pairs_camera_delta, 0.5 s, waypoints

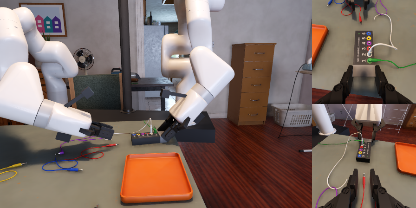R -154 79 610, 86 33 39, 33 22 -92, 25. L 36 86 668, -69 73 3, -21 -23 95, 44. Camera 1074, -1 -97 -24

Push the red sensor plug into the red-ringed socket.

R: position x=+2 y=+28 z=+7 rotation rx=+0.1 ry=-0.1 rz=+0.6 grip=-8 | L: position x=+0 y=+0 z=+0 rotation rx=-0.2 ry=+0.0 rz=+0.1 grip=-10
